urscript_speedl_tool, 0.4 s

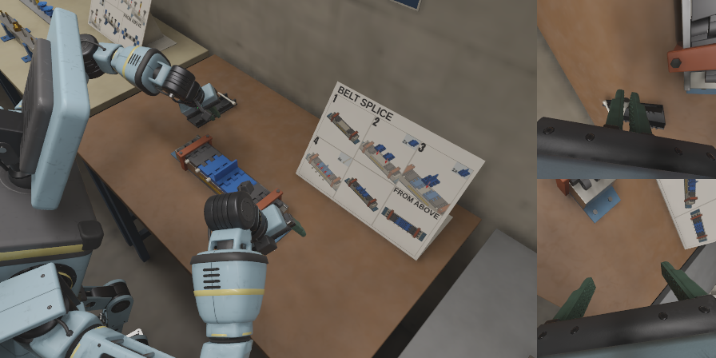R 22 749 448, 44 87 21, 83 -49 28, 100. L -174 812 952, 33 86 38, -89 42 -19, 9. Base. Camera 1789, 0 76 65, 100 0 0

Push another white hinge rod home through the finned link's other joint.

speedl(in_tool([0.000, 0.000, 0.000, 0.00, 0.00, 0.00]), a=5) # right
rq_move(24) # right
speedl(in_tool([0.218, 0.097, -0.155, 0.27, 0.57, 0.63]), a=5) # left
rq_move(254) # left
set_base([0.000, 0.000, 0.000])
